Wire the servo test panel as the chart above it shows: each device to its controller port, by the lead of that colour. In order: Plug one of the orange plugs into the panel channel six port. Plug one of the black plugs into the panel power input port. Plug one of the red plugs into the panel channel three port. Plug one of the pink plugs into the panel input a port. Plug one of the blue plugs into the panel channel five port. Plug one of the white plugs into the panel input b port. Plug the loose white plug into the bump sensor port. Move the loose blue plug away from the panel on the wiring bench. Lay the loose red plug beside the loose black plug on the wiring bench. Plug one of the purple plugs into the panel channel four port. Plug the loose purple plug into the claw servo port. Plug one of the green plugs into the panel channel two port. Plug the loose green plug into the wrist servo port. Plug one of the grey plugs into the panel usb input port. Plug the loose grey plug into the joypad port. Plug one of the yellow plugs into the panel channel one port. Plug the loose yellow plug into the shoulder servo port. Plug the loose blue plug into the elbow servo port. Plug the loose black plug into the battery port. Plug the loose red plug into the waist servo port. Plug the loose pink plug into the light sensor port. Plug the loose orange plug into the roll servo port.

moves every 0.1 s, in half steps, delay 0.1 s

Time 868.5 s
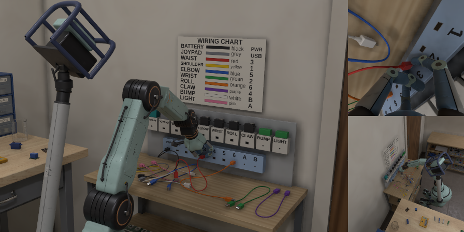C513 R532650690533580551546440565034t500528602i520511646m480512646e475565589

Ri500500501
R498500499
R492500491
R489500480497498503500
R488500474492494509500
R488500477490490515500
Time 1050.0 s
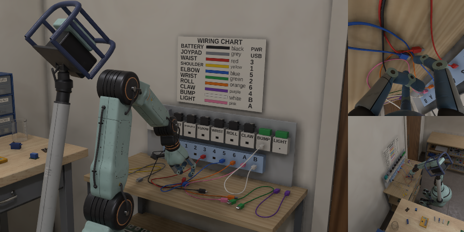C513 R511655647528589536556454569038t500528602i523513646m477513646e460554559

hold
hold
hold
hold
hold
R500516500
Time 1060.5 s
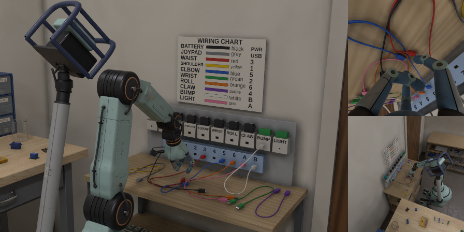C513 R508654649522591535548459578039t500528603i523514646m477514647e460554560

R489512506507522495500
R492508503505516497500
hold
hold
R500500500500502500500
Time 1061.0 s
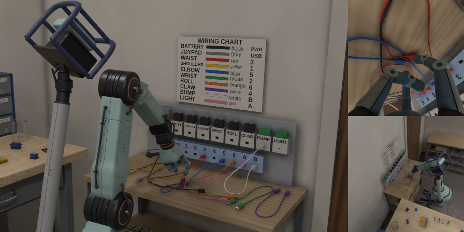C513 R506655650528589535556455570039t500528603i523514646m477514647e461554560

hold
hold
R499516502
R499532502
R499536502
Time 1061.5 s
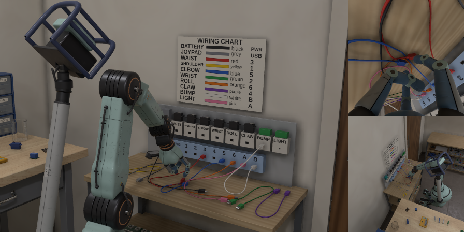C513 R506659651528589535556455569039t500528603i523514646m477514647e462555562

R498532499
R504520495
R512508492
R515504489
R518504489m498499501
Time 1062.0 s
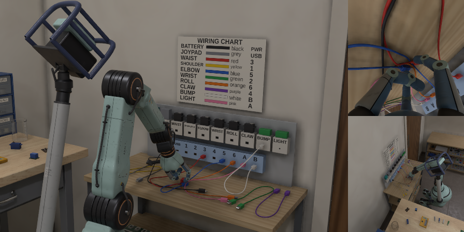C513 R508663649528589535556455569038t500528603i523514646m479514646e462555564

R516502490m496498502
R516504490m494497502
R513504490m499499500
R511508494m501501499
R504508498m503502499
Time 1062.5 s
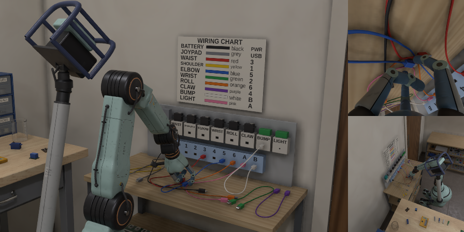C513 R512665647528589535556455569039t500528603i523514646m475512647e462555565

R499506502
Ri499499501
Ri500498501
Ri501497501
Ri501496501
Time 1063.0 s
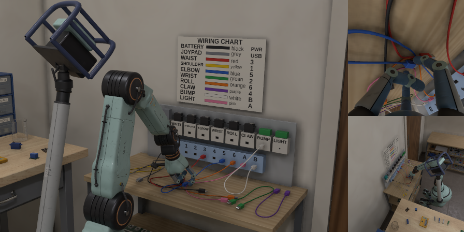C513 R512665647528589535556455569039t500528603i523514647m477514647e463555565

Ri502495500
Ri501494499
Ri501493498
Ri501494498
Ri501495498
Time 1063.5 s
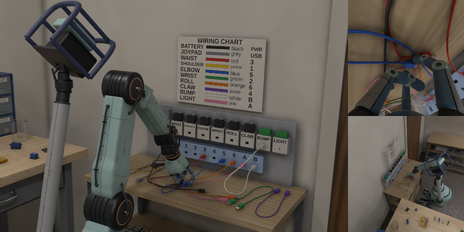C513 R512665647528589535556455569038t500528603i523512646m477514647e463555565

Ri500496498
Ri499498499
Ri499500500
R500502500i498502501
Ri497503502
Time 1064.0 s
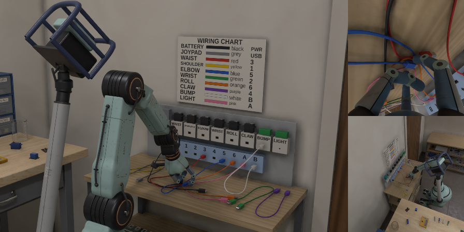C513 R512665647528589535556455569038t500528603i523512646m477514647e463555565

Ri497503503
hold
Ri499501502
Ri501499500
Ri504499499
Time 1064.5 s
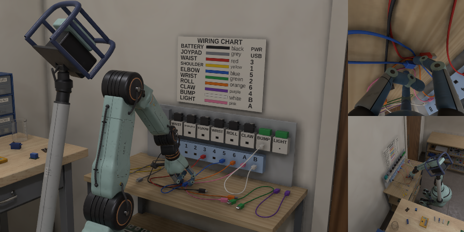C513 R511665647528589535556455569038t500528603i521515648m477514647e463555565

Rm508495501
Rm517490492
Ri493494502m517490492
Ri491493500m517490491
Rm515491489
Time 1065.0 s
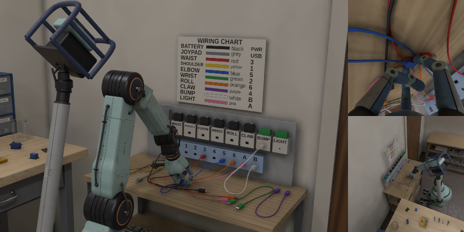C513 R512665647528589535556455569026t500528603i521513649m491505641e463555565

Rm515492489
Rm516493488
Rm516496487
Rm517498487
Rm517500486
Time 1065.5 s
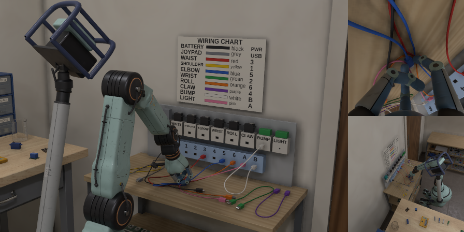C513 R512665647528589536556455569024t500528603i521513649m505496630e463555565

Rt500500498m515500485
Rm507496491
Ri494494499m502496496
Ri502501500m493500509
Ri504502500m485506513
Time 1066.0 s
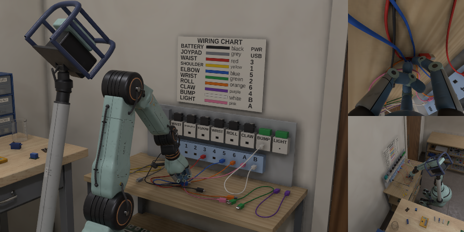C513 R511665647528589536556455569026t500528601i519513649m511496625e463555565

Rt500500501i505503499m485507513
Ri506502499m485508511
Rt500500501i505501500m484509510
Rt500500501i504500502m483509509
Ri502498503m484509507
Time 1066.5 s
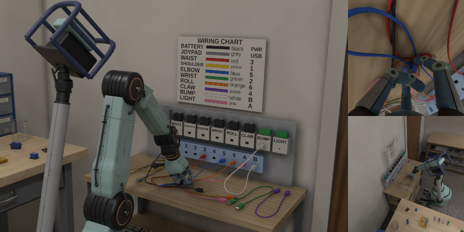C513 R512665647528589535556455569030t500528602i522516647m488507643e463555565

Rt500500499i498495502m488507504
Rt500500498i496493502
Ri496493501
Ri496493500m499500500
Ri497494499
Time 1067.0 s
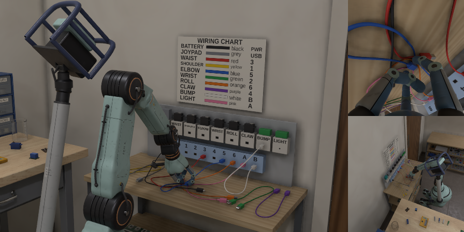C513 R511665647528589536556454569036t500528600i520513651m477513647e462555565

Rt500500501i498495497
R501500498497500500500t500500502i503498498
R500484500495500503500i505500498
R500468500493498505500i502500498
R500456500492494506500
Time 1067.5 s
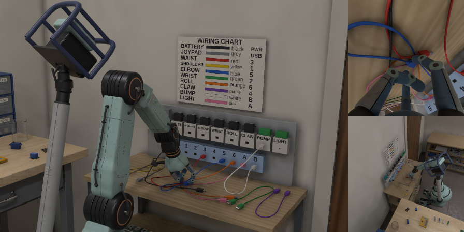C513 R511661647526591533556458571038t500528602i523512648m477513647e462555563

R498454499489486506500i500501499
R497460497489478506500
R497466495492472506500
R494466495492470506500i501500499
R494470495493474505500
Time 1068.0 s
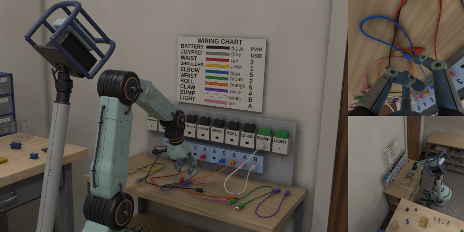C513 R510652646516594530544466583038t500528602i522513647m477513647e460554561

R495476496495478503500
R500486497496486502500
R500494500
hold
R500500500
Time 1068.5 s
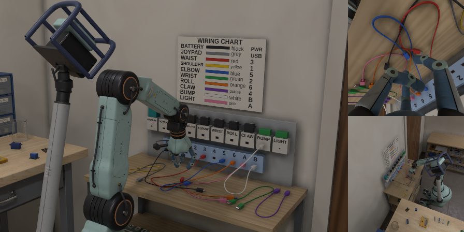C513 R509647645510596528533470590038t500528602i523513646m477513647e459554561

hold
hold
hold
Ri494497500m507497500
R500500500500498500500i492496500m508496500
hold
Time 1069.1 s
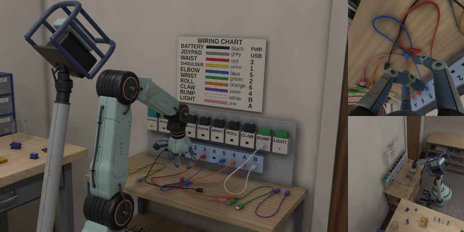C513 R509647645510596528533470590035t500528602i521512647m479512647e459554561

hold
hold
hold
hold
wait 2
R503510503503510500500
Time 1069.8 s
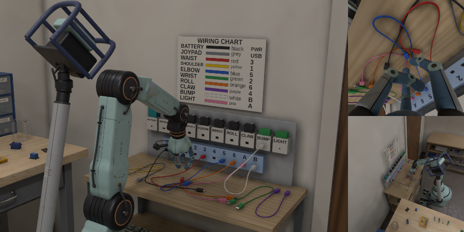C513 R509647645510596528532470590026t500528602i515509646m485509647e459554561

R506520505505520497500
R506526508508524497500
R508530509510528495500
R509530508509530492500
R509530508509530492500
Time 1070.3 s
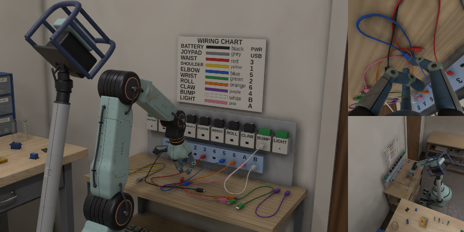C513 R512654647521593531551463577026t500528602i515509646m485509647e461555562

R508530509508530494500
R509532511508528494500
R506532508507520492500
R502530504504512495500
R502526501501506498500
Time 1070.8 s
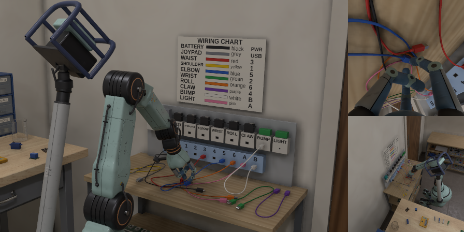C513 R514662650532589531564455563026t500528602i515509646m485509647e464556567

R500522500
R500514500
Ri500499500
Ri499499500m501499500
Ri499498501
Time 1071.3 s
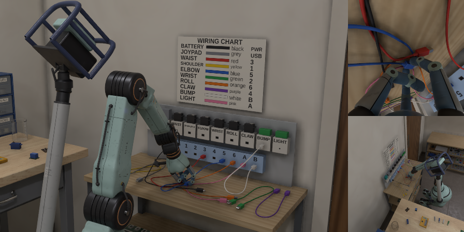C513 R514665650533589531564455562027t500528602i516509647m485509647e465556569

Ri498498500
Ri498497500
Ri497497499m501500499
hold
Ri490494498m509496499
Ri483490490m516491491
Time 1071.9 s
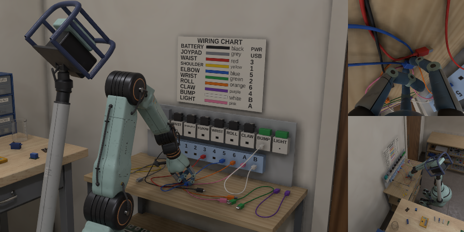C513 R514665650533589531564455562026t500528602i515508647m485508646e464556568

hold
Ri484492490m514495492
Rm513500494
Ri485495492m513502495
hold
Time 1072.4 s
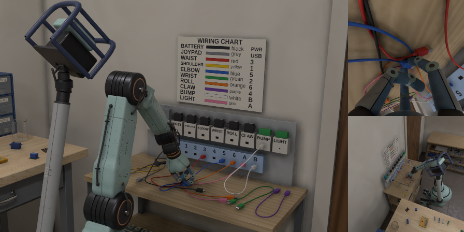C513 R514665650533589531564455562021t500528602i513505646m487502645e464556568

hold
hold
hold
R498498499
R498492499500502500500
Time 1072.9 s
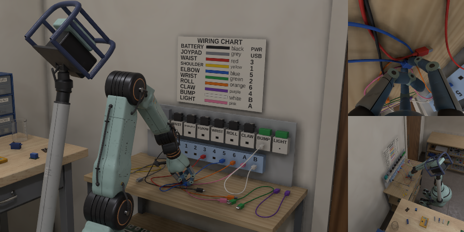C513 R514665650533589531564455562021t500528602i514505646m487503645e464556568

R498482496
R498474493
R501470490
R500472487
R501478490
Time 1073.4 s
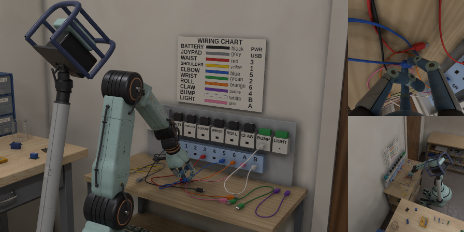C513 R514659647533589531565455561021t500528602i514503646m487504645e462555563

R500486494
R500492497
hold
hold
hold
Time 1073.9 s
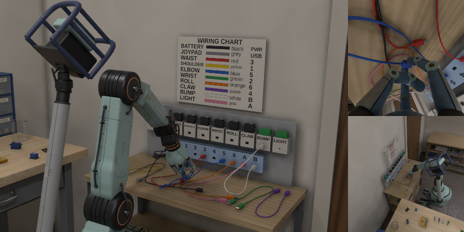C513 R514656646533589531565455561021t500528602i514503646m487504645e461555561

R501500496500504500500
R502500489500510500500
R507498480500520500500
R508496472500528500500
R509496468500534500500
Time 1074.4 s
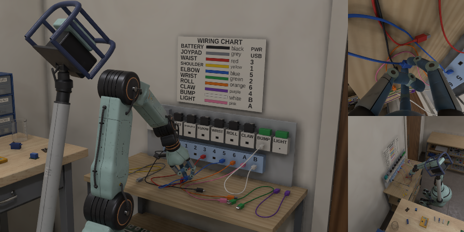C513 R515656642537589526573455551021t500528602i514503646m487504645e460554560

R509498468499536502500
R510498467499536502500
R512496468497534500500
R510498467498534499500
R507500464500536500500
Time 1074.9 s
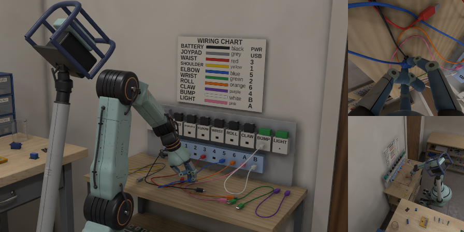C513 R518655633543590512586455525021t500528602i514503646m487504645e460554558

R506504460500536500500
R504508456499536502500
R504510453499536502500
R504510453500534500500
R505510454500534500500
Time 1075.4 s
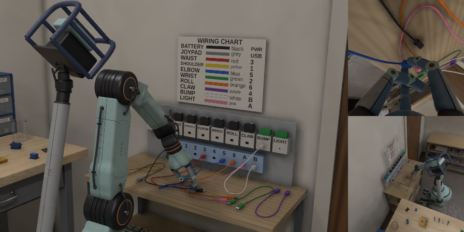C513 R520657620544590498590456494021t500528602i514503646m487504645e458554557

R505510457497534500500
R504516464497528500500
R501520474500518500500
R500524487500510500500
R501526496
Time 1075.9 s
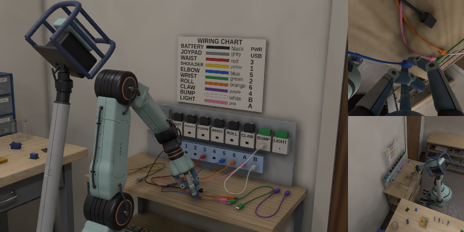C513 R521662612542590488587456475021t500528602i514503646m487504645e459554559

R500520500
R500512500
R500506500
hold
hold
